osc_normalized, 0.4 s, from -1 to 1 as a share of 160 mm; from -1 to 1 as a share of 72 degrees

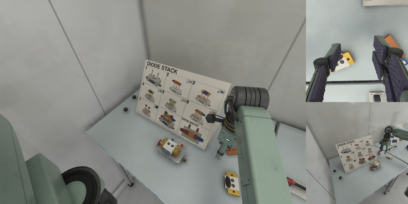R 655 -156 98, -1 3 -100, 99 10 -1, 52. Base. Camera 322 -221 612, 45 59 -67, 72 -68 -11

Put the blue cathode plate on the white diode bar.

[0.412, -0.131, -0.159, -0.011, -0.003, 0.425, 0.14, 0.000, 0.000, 0.000]
